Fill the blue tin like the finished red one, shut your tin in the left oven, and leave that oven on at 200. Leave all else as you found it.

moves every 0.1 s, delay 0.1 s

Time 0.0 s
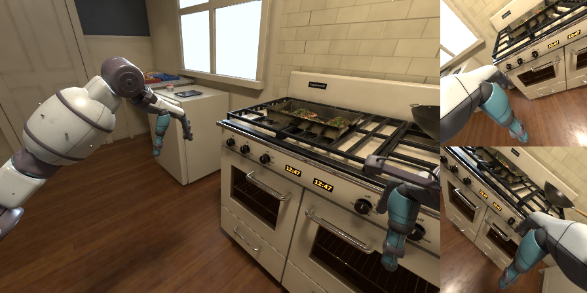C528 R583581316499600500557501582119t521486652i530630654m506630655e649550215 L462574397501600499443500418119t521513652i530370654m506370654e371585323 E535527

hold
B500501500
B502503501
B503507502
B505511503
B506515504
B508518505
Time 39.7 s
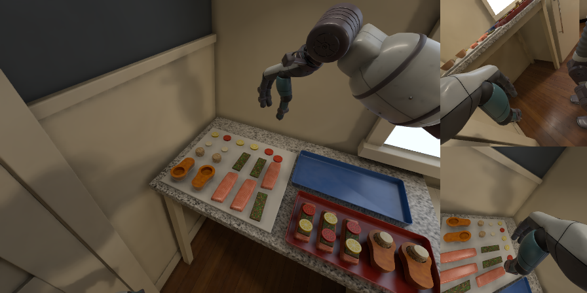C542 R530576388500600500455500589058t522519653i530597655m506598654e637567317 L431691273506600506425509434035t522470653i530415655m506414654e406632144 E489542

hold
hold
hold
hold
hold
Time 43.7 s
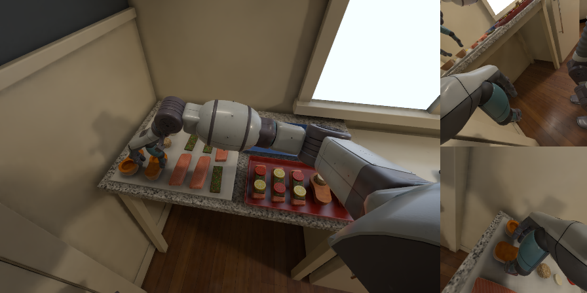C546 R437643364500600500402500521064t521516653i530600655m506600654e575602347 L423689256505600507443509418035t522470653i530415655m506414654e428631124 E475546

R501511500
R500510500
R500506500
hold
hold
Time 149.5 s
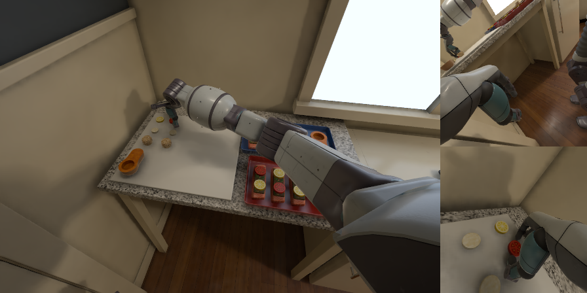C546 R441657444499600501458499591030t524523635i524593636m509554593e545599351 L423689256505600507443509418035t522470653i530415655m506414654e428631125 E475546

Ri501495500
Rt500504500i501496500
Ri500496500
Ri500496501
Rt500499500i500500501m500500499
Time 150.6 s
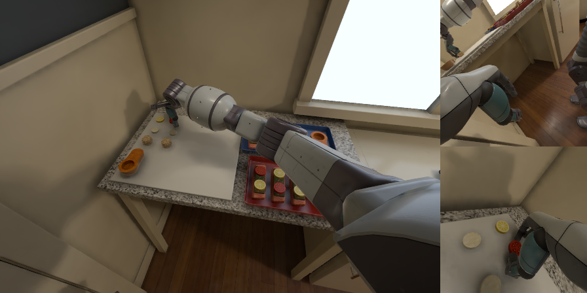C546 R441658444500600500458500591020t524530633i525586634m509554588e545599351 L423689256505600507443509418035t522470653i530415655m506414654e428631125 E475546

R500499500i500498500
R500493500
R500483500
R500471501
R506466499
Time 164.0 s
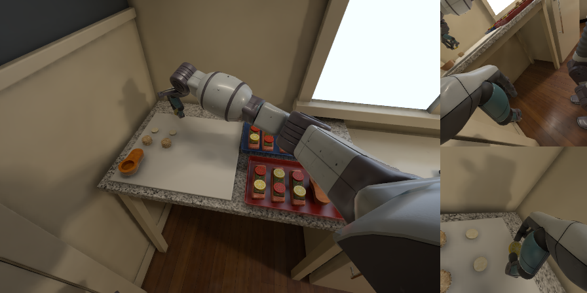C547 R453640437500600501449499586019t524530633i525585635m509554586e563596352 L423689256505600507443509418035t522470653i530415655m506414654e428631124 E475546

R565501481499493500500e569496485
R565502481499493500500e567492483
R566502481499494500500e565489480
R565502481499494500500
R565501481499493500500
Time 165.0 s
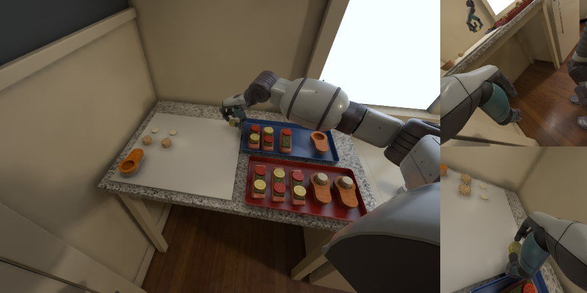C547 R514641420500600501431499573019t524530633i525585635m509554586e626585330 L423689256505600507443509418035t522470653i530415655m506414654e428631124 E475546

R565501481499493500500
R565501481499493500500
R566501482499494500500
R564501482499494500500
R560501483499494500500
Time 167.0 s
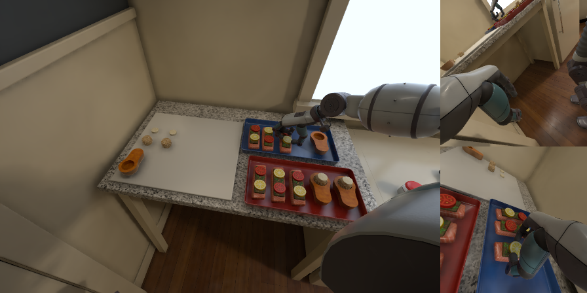C546 R573652403500600500418500558019t524530633i525585635m509554586e656552306 L423689256505600507443509418035t522470653i530415655m506414654e428631124 E475546

R500502500
Rt500498500i500501500
Rt500498500i500501500
Rt500497500i500503500
Rt500497500i499504500m500500501
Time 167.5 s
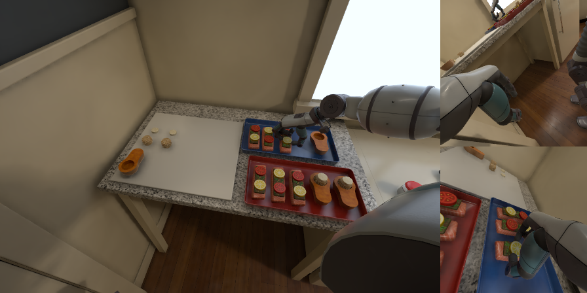C546 R573653403500600500418500557022t524528633i525587635m509554586e656553306 L423689256505600507443509418035t522470653i530415655m506414654e428631124 E475546

Rm500500504
Rm500500505
Rt501498500i500503500m500500505
hold
Rm500500502
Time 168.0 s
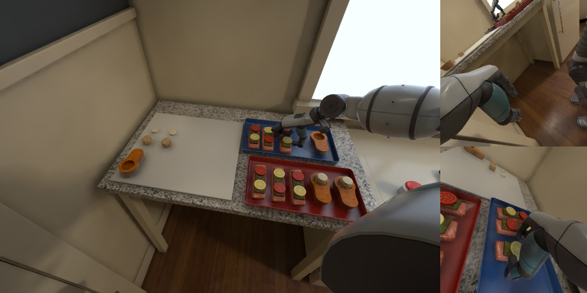C546 R573653403500600500418500557028t524525633i525592635m509554591e656553306 L423689256505600507443509418035t522470653i530415655m506414654e428631124 E475546

R500498500
R500491500
R500483500
R500477500
R500476500
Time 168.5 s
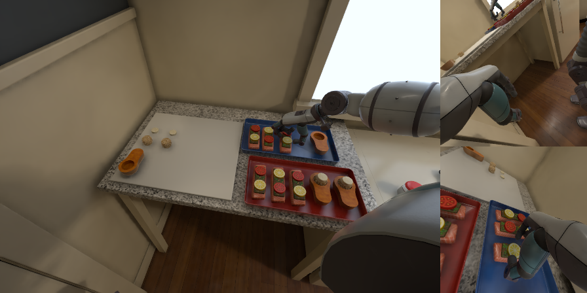C547 R573649403500600500418500557029t525524633i525593635m509554593e656551305 L423689256505600507443509418035t522470653i530415655m506414654e428631124 E475546

R500477500
R500482500
hold
hold
hold
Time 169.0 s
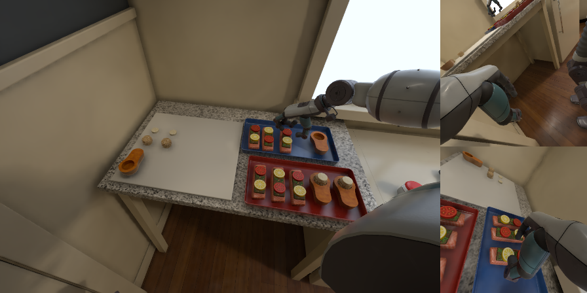C546 R573640403500600500418500557029t525524633i525593635m509554593e657546304 L423689256505600507443509418035t522470653i530415655m506414654e428631125 E475546

R500500500i500500501
Rt500496507i499506509m499501509
Rt500484517i501520517m498507532
Rt501472518i503530515m498537554
Rt500469510i505526507m496564548
Rt498480502i505512502m499557526
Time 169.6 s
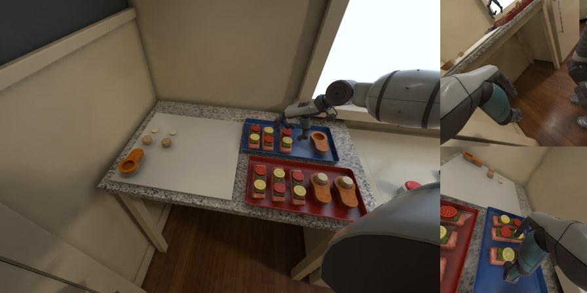C546 R573640403500600500418500557061t525507650i525615653m506564629e657546304 L423689256505600507443509418035t522470653i530415655m506414654e428631125 E475546

Rt497492500m502539506
Rt497497499i501502500m501519500
hold
Rt499499500
R500498500t500504501i500499500m500499499
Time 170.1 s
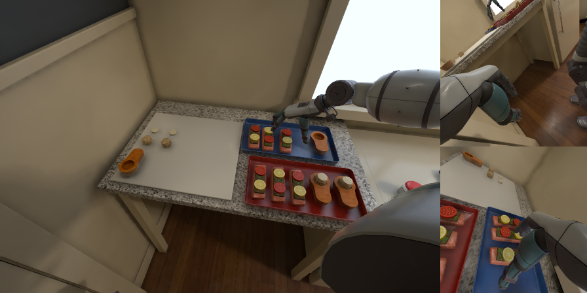C546 R573640403500600500418500557119t522487652i530628654m505629655e657546304 L423689256505600507443509418035t522470653i530415655m506414654e428631125 E475546

R496489500t500508501i500495500m500495500
R490477499t500510501i500493500m500492500
R475476496500499500500t500510500i500494499m500490500
R459483493500498500500t500510500i500495498m500489500
R445494491500496500500t500511500i500494499m500489500
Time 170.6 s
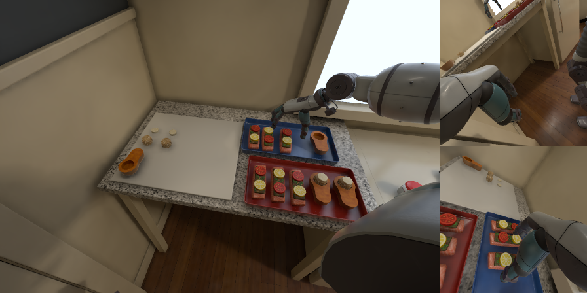C546 R569633403500600500418500557101t522498653i529618656m505622654e657545304 L423689256505600507443509418035t522470653i530415655m506414654e428631125 E475546

R439498491500496500500t500511500i500493500m500489500e484534521
R435502490500496500500t500511500i500491500m500489500
R434502490500496500500t500504500i500490500m500489500
R433502489500496500500t500503500i500495500m500495500
R433501489500496500500t500502500i500495500m500497500
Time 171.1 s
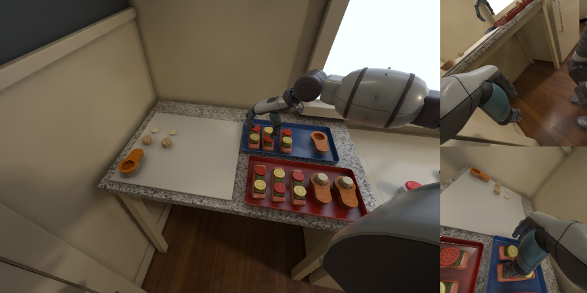C547 R542632398500600500414500552073t521513653i529607655m506605654e649563314 L423689255505600507443508418035t522470653i530415655m506414654e428631124 E475546

R433501489500496501500t500501500i500499500
R434502489500496501500t500502500i500498500e461534528
R434502489500496500500i501498500m500499500
R434502489501496500500t500503500
R433502488501496500500t500501500i500499500
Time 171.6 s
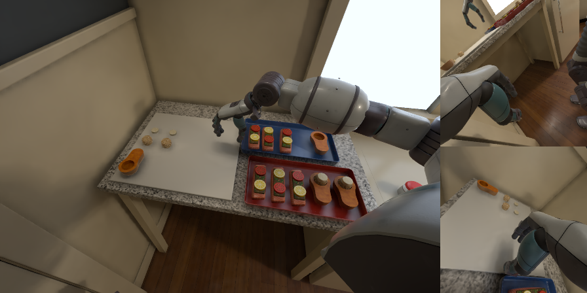C546 R506633392500600499411500545065t522515653i530601655m506601654e630582328 L423689256505600507443508418035t522470653i530415655m506414654e428631124 E475546

R434502488500496500500
R434501489500496500500t500499500
R434502489500496501500
R433502489501496501500e445517520
R434502489501496500500
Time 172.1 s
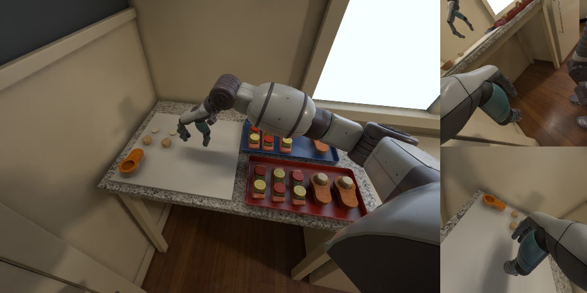C546 R476633386500600499408501540064t522516653i530600655m506600654e604596340 L423689256505600507443508418035t522470653i530415655m506414654e428631124 E475546

R434501489501496500500
R434502489500496501500
R434502489500496501500
R435502489500496500500
R438501489501496500500
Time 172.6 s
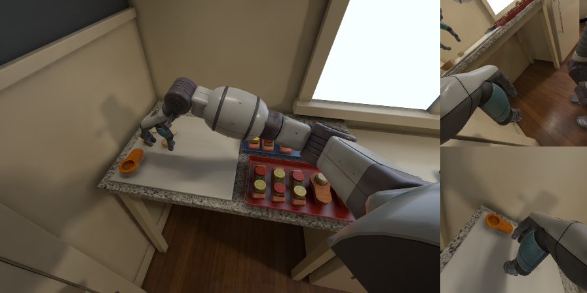C546 R440634380500600499405500532064t522516653i530600655m506600654e574602347 L423689255505600507443508418035t522470653i530415655m506414654e428631124 E475546

R443501490501496501500e448499504
R453501492501497501500
R465500495
R481502497
R494500499
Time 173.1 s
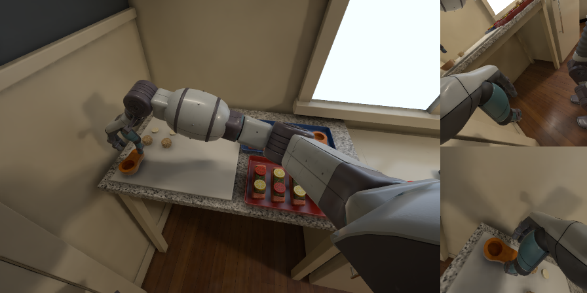C546 R414635376501600500404501527064t522516653i530600655m506600654e549602350 L423689256505600507443509418035t522470653i530415655m506414654e428631125 E475546

hold
hold
R501501500500499500500
hold
hold
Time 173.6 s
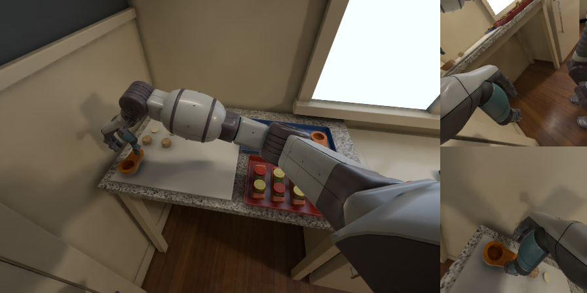C546 R412635375500600500404500527064t522516653i530600655m506600654e547602349 L423689256505600507443509418035t522470653i530415655m506414654e428631125 E475546

hold
R502510500
R504520500500501500500
R505524500
R503518500
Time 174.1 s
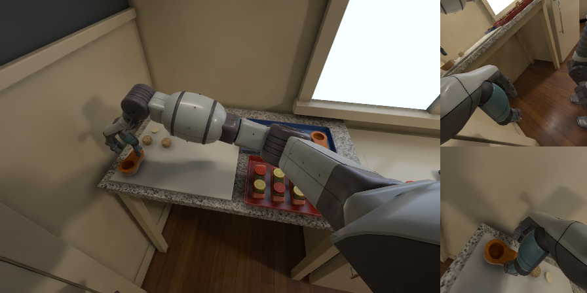C546 R412638375500600500403500526064t522516653i530600655m506600654e548604348 L423689256505600507443509418035t522470653i530415655m506414654e428631125 E475546

R502514500
R501514499
R500512500
R500512500
R500508500
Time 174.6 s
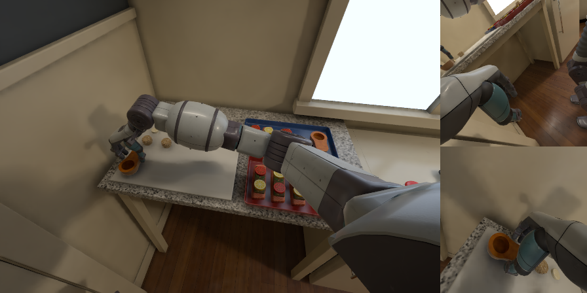C546 R414647375500600500404500527064t522516653i530600655m506600654e550607346 L423689256505600507443509418035t522470653i530415655m506414654e428631125 E475546

hold
hold
R500500500t500503500i500497500m500497500
Rt500505500i500495500m500495500
Ri500495500m500495500
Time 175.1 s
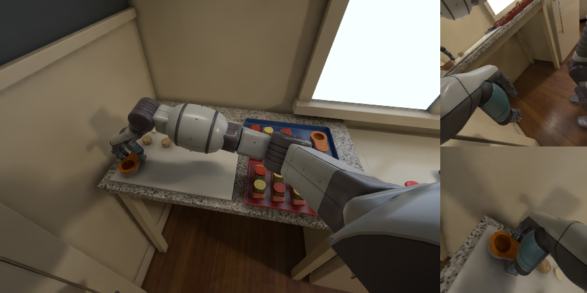C546 R414649375500600500404500527063t522516653i530600655m506600654e550608346 L423689256505600507443509418035t522470653i530415655m506414654e428631125 E475546

Rt500504500i500495500m500495500
Rt500504500i500495500m500495500
Rt500504500i500495500m500495500
Rt500499500i500495500m500501500
Rt500503500i500499500m500500499
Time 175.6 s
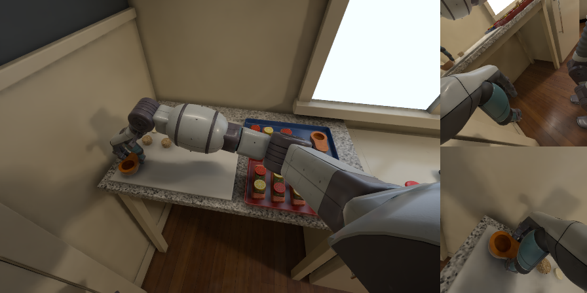C546 R414649375500600500404500527050t522522653i530592655m506592655e550608346 L423689256505600507443509418035t522470653i530415655m506414654e428631125 E475546

Rt500507499i500497499m500499499
Rt500511499i500496499m500497500
Ri500495499m500497500
Ri500493499m500496500
hold
Rm500496499
Rt501510498
R500499500
R500493500
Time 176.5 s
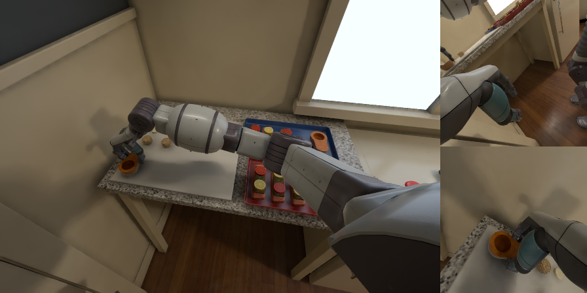C546 R414649375500600500404500527048t522523653i530591655m506592654e550608346 L423689256505600507443509418035t522470653i530415655m506414654e428631125 E475546

R500485500
R500474500
R502467500
R513464502500501500500e511484510
R525467504500503500500e523486509
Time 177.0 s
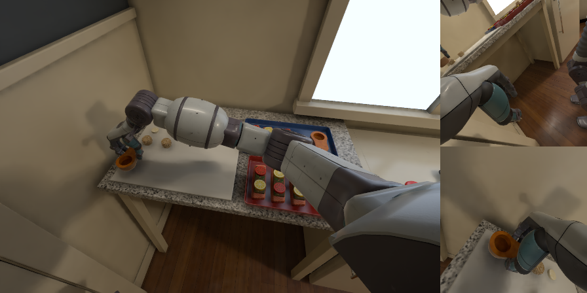C547 R414640375500600500404500527048t522523653i530591655m506592654e550605348 L423689256505600507443509418035t522470653i530415655m506414654e428631125 E475546

R533480505499513500500e529495503
R534491505499523500500
R543499506500529500500
R553501508500530500500
R561501509500531500500
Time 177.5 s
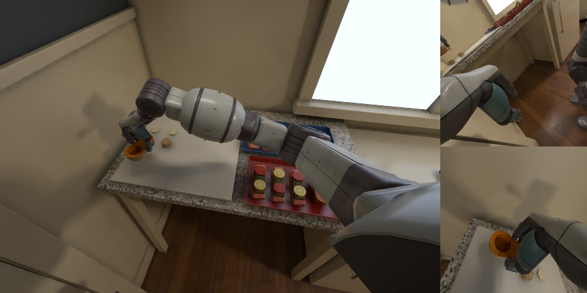C547 R430631377500600500414500551048t522523653i530591655m506592654e563603348 L423689255505600507443509418035t522470653i530415655m506414654e428631124 E475546

R562501509500531500500
R562502509500531499500e540503488
R562502509500530499500e538501488
R562501510500530499500e535500488
R562502509500530499500e532500487
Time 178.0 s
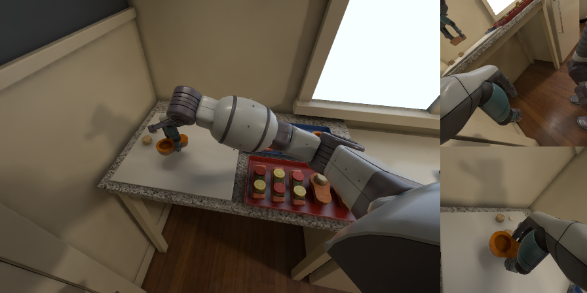C547 R460632382499600500452500588048t522523653i530591655m506592654e584606342 L423689255505600507443509418035t522470653i530415655m506414654e428631124 E475546

R562501509500531499500e529499488
R561501509500531499500e527498488
R561502509500531499500e526498488
R562502510500530498500e525498488
R562502509499530498500e524498489
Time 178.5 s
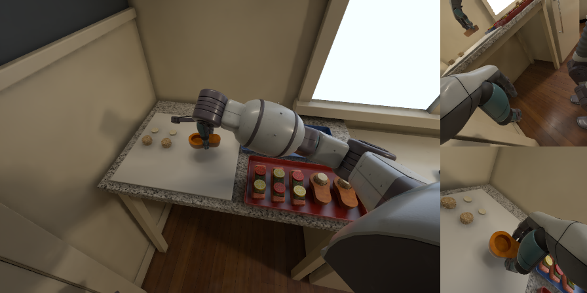C546 R490632387498600500503500600048t522523653i530591655m506592654e600606335 L423689256505600507443509418035t522470653i530415655m506414654e428631125 E475546

R562502510499531499500e522497489
R562501510500531499500e521497489
R562501510500531499500e520496488
R561502509499530499500e525481495
R561502509499530499500e533456504
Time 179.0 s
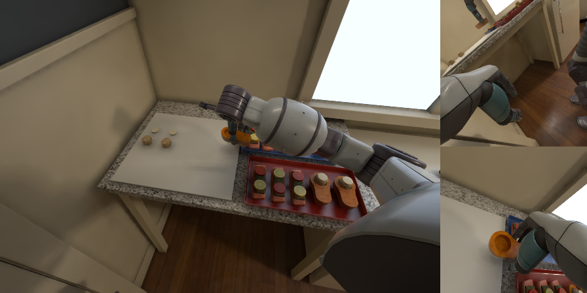C547 R521633392499600501552500585048t522523653i530591655m505592654e613604329 L423689255505600507443509418035t522470653i530415655m506414654e428631124 E475546

R563501510500531499500e536440509
R564501510500531499500e533442505
R563500510499531499500e527451501
R562499510499530500500e522459497
R562500509499530500500e520466495
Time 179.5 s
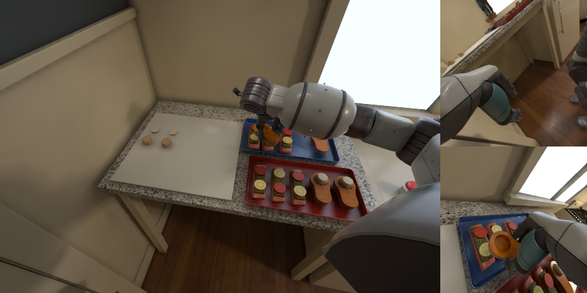C547 R552634397500600501588500547048t522523653i530591655m505592654e629581330 L423689255505600507443509418035t522470653i530415655m506414654e428631124 E475546

R562501509500530500500e518472493
R560501509499530499500e515478493
R557499509500528499500e512481493
R546500507500522500500e508488495
R533500505500516500500e506492496
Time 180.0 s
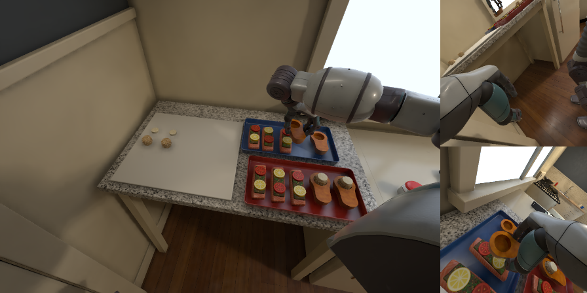C547 R582635402500600500600500497048t522523653i530591655m505592654e637567327 L423689256505600507443509418035t522470653i530415655m506414654e428631125 E475546

R517500502500509499500t499509499i500494499m501496499e502496499
R506498501
hold
hold
hold
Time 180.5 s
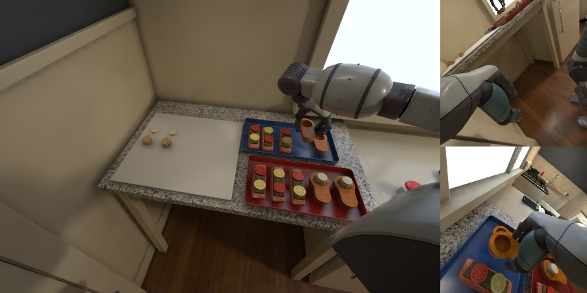C546 R591635404500600500598500482048t521522653i530591654m506592654e639565326 L423689256505600507443509418035t522470653i530415655m506414654e428631125 E475546

R498509504
R497518507
R496522507t501510499m500496499
R497518506
R498514503
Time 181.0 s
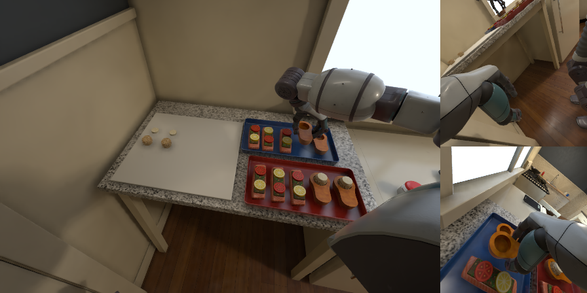C546 R590641405501600500598499482048t521522653i530591654m506592654e637568327 L423689256505600507443509418035t522470653i530415655m506414654e428631124 E475546

R500512500
R500511499
R500513500t501507499i500496499m500497499
R499513500t500502500i500499500m500499500
R500511500t500499500i500501500m500501500
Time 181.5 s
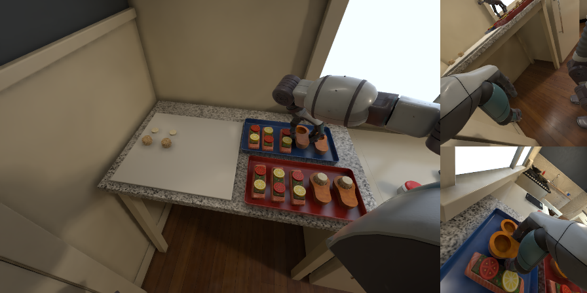C546 R589647406501600500598500482048t522522653i530591654m506592654e635570328 L423689256505600507443509418035t522470653i530415655m506414654e428631125 E475546

R500506500
Rt500499500i500501500m500501500
hold
R500501500
hold
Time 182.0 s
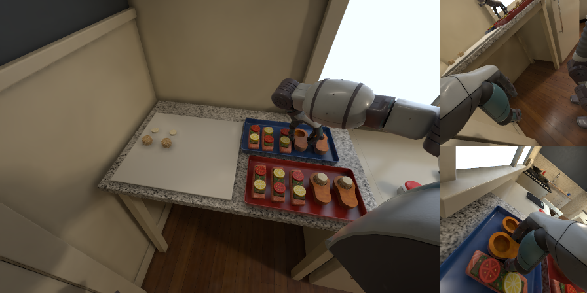C546 R589650406501600500598499482052t522521653i530593655m506593654e635572328 L423689256505600507443509418035t522470653i530415655m506414654e428631125 E475546

Rt500498500i500502500m500503500
hold
R500496500m500503500
R500487500
R500474500
R500464500t500501500
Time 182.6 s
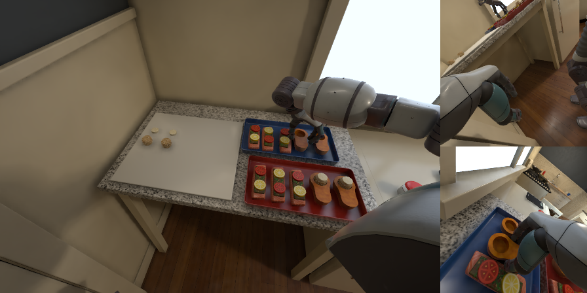C547 R589647406501600500598499482056t522519653i530595655m506596654e635571328 L423689256505600507443509418035t522470653i530415655m506414654e428631124 E475546

R493463500i500501500e502483503
R484471500e496479510
R476479500i500499500e491477515
R470486500499494500500t500501500i500499500e490483514
R465493500499485500500t500504500i500498500m500499500e491492511
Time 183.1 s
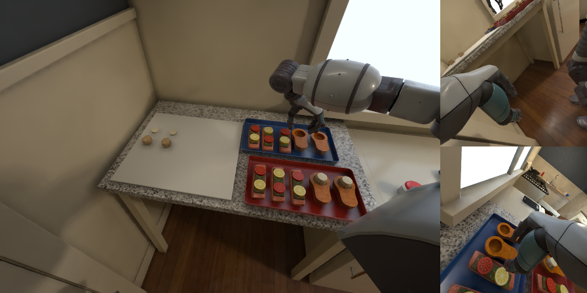C546 R583633406501600501598499482055t522520653i530595655m506596654e635562331 L423689256505600507443509418035t522470653i530415655m506414654e428631125 E475546

R455499498499479500500t500502500e487501512
R444502498500478500500t500502500e480507516
R436501499500478501500t500505499i500496500m500498500e474509520
R433503499500479501500t499500500i500499500m500501500e470510521
R433503499500479500500t499499500m500498500e468509521
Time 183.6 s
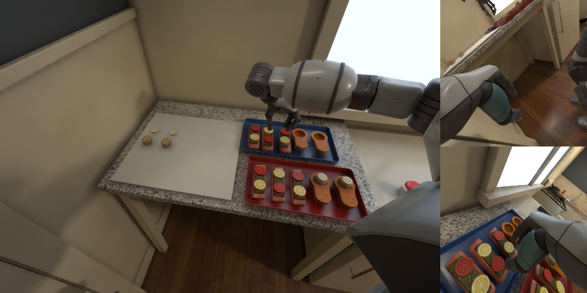C546 R557632405500600500598500518048t522525653i530592655m506594654e626562338 L423689255505600507443509418035t522470653i530415655m506414654e428631124 E475546

R434500499500479500500i500502500e466507521
R435502497500479500500i500501500e465508520
R435503497500479501500e465508519
R434501499500479501500e463506519
R434502499500479501500e462505518
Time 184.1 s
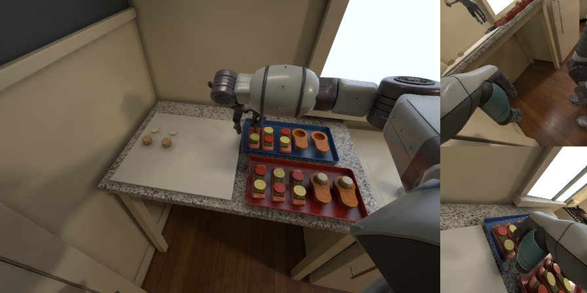C546 R524633404500600500586500552050t521523653i530593655m506593654e609567349 L423689256505600507443509418035t522470653i530415655m506414654e428631125 E475546

R434502498500480500500e461505517
R434501498501480501500e460503515
R435502498500479501500e460502513
R435502498500479501500e460502512
R435502498500479501500e459502511
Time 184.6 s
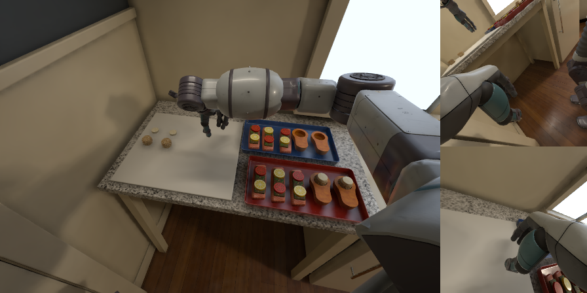C546 R491634403501600500562500579050t521523653i530593655m506593654e588569357 L423689256505600507443509418035t522470653i530415655m506414654e428631125 E475546

R435503498501479501500e459502510
R435501499501479501500e459500508
R435501499500479501500e458500506
R437501499500480501500e459500504
R441501499500481501500e462500503
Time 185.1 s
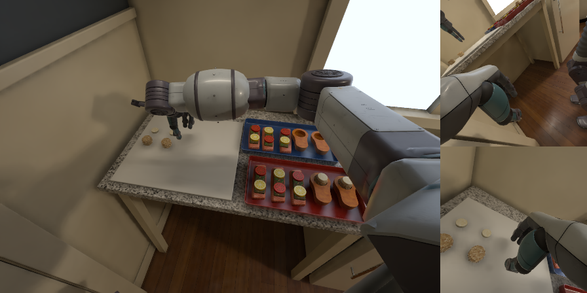C546 R459635402501600499530500595050t521523653i530593655m506593654e567569362 L423689256505600507443509418035t522470653i530415655m506414654e428631125 E475546

R451502499501484501500e469500502
R462502499501488501500e477500501
R477501499500493501500
R491500500500497501500
hold
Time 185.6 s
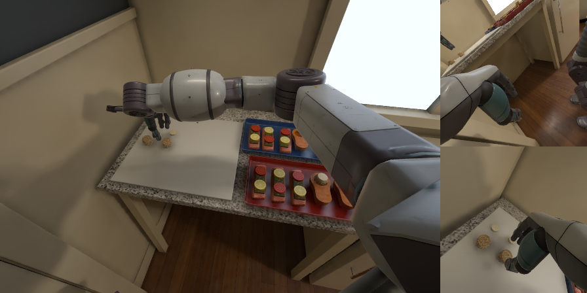C546 R439635401501600500509500600050t521523653i530593655m506593654e552568362 L423689256505600507443509418035t522470653i530415655m506414654e428631125 E475546

hold
hold
hold
R499502500
R500509500
R500518500
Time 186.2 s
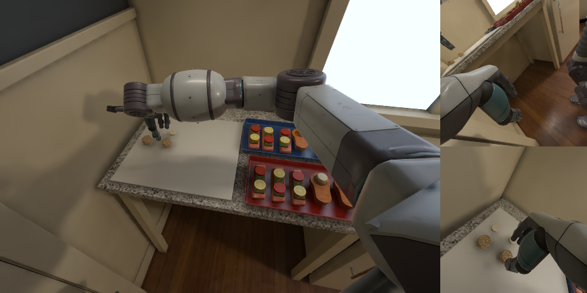C546 R439635401500600500509500600050t521523653i530593655m506593654e552569362 L423689256505600507443509418035t522470653i530415655m506414654e428631124 E475546

R500523500
R499522501
R500517501
R500514500e500504499
R500511500e500502500
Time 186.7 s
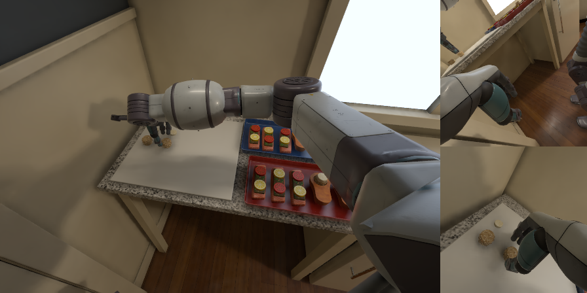C547 R439645401500600500509500600050t521523653i530593655m506593654e551574361 L423689255505600507443509418035t522470653i530415655m506414654e428631124 E475546

R500510500e499502499
hold
R500502500
hold
Rt500504500i500497500m500497500
